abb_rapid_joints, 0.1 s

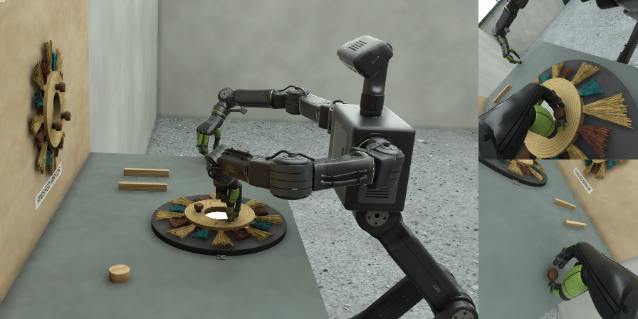R joints 89 75 -98 48 132 -74 -80, 458 -587 883, 0 0 -100, 70 71 0, 34, tips 14 22 124, 24 71 125, 7 71 125, -10 41 66, -21 39 59. L joints 96 39 -103 104 122 -55 -53, 401 53 899, -1 0 -100, 26 96 0, 20, tips 15 -29 124, 24 -64 126, 6 -65 125, -10 -42 56, -22 -42 51. Torso joints 360. Base. Camera 507 1628 1580, -7 -95 -31, -100 6 6
T_ROB_R: MoveAbsJ [88.7,74.5,-97.7,47.8,132.3,-73.9,-79.9], vmax, fine, tool0;
T_ROB_R: g_MoveTo 33.8;
T_ROB_R: Set_thumb [14.3,22.2,124.0];
T_ROB_R: Set_index [23.9,71.1,125.4];
T_ROB_R: Set_middle [6.8,71.0,125.1];
T_ROB_R: Set_ring [-9.8,40.5,65.9];
T_ROB_R: Set_little [-20.9,39.4,59.3];
T_ROB_L: MoveAbsJ [96.2,38.9,-102.7,103.6,122.4,-54.6,-53.1], vmax, fine, tool0;
T_ROB_L: g_MoveTo 20.3;
T_ROB_L: Set_thumb [14.7,-29.3,123.9];
T_ROB_L: Set_index [24.2,-64.0,126.0];
T_ROB_L: Set_middle [5.8,-65.2,125.1];
T_ROB_L: Set_ring [-10.4,-42.2,56.2];
T_ROB_L: Set_little [-21.9,-41.7,50.9];
Set_torso [360.1];
Set_base [0.0,0.0,0.0];

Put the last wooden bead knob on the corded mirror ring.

T_ROB_R: MoveAbsJ [89.1,74.6,-97.6,47.9,132.0,-74.1,-79.6], vmax, fine, tool0;
T_ROB_R: g_MoveTo 33.6;
T_ROB_R: Set_thumb [14.0,21.6,123.9];
T_ROB_R: Set_little [-21.5,39.5,58.9];
T_ROB_L: MoveAbsJ [93.3,31.3,-98.3,92.3,129.0,-73.3,-78.8], vmax, fine, tool0;
T_ROB_L: g_MoveTo 5.4;
T_ROB_L: Set_thumb [15.6,-43.5,119.2];
T_ROB_L: Set_index [22.1,-54.0,122.4];
T_ROB_L: Set_middle [5.8,-57.6,122.1];
T_ROB_L: Set_ring [-10.6,-42.4,56.0];
T_ROB_L: Set_little [-21.5,-41.7,50.8];
Set_torso [357.5];
Set_base [0.0,0.1,0.0];
